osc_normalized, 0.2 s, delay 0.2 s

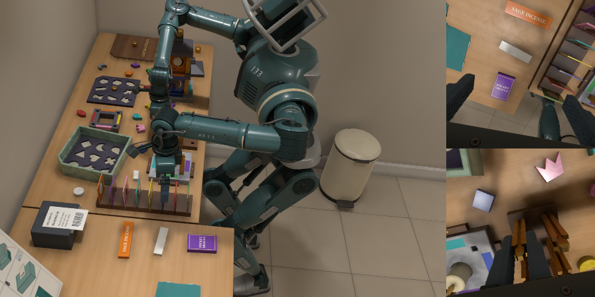R 415 -54 88, 1 0 -100, -18 -98 0, 15. L 426 385 258, 0 0 -100, 0 -100 0, 110. Base. Camera 509 1291 1223, -19 -72 -67, -98 15 12

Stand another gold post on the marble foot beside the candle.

[0.003, 0.016, 0.112, 0.000, 0.000, 0.000, 1.00, 0.000, 0.000, 0.000, 0.000, 0.000, 0.000, -1.00, 0.000, 0.000, 0.000]
